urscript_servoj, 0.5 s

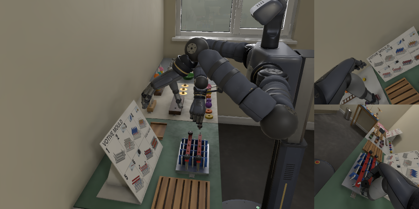R joints 93 36 -122 130 59 -30 19, 322 -20 129, 0 -1 -100, 5 100 -1, 12, tips 15 27 125, 15 63 126, 6 45 63, -10 42 56, -22 41 51. L joints 91 85 -58 116 86 -87 30, 450 400 426, 0 0 -100, -100 0 0, 96, tips 15 12 123, 21 -106 124, 4 -106 125, -13 -107 122, -28 -104 102. Torso joints 755. Base. Camera 319 1250 813, 16 -90 -41, -98 -17 -1
servoj([1.6194, 0.6225, -2.1254, 2.2641, 1.0298, -0.5298, 0.3324]) # right
rq_move(224) # right
set_thumb([0.015, 0.027, 0.125]) # right
set_index([0.015, 0.063, 0.126]) # right
set_middle([0.006, 0.045, 0.063]) # right
set_ring([-0.010, 0.042, 0.056]) # right
set_little([-0.022, 0.041, 0.051]) # right
servoj([1.5887, 1.4888, -1.0181, 2.0269, 1.4950, -1.5262, 0.5261]) # left
rq_move(0) # left
set_thumb([0.015, 0.012, 0.123]) # left
set_index([0.021, -0.106, 0.124]) # left
set_middle([0.004, -0.106, 0.125]) # left
set_ring([-0.013, -0.107, 0.122]) # left
set_little([-0.028, -0.104, 0.102]) # left
set_torso([0.755])
set_base([0.000, 0.000, 0.0000])

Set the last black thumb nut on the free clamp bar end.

servoj([1.6019, 0.5714, -2.1384, 2.2228, 1.0518, -0.4954, 0.2847]) # right
rq_move(255) # right
set_thumb([0.016, 0.037, 0.122]) # right
set_index([0.016, 0.055, 0.123]) # right
set_ring([-0.010, 0.043, 0.056]) # right
set_little([-0.021, 0.041, 0.052]) # right
servoj([1.5882, 1.4908, -1.0181, 2.0257, 1.4968, -1.5241, 0.5241]) # left
set_base([0.000, 0.000, -0.0003])
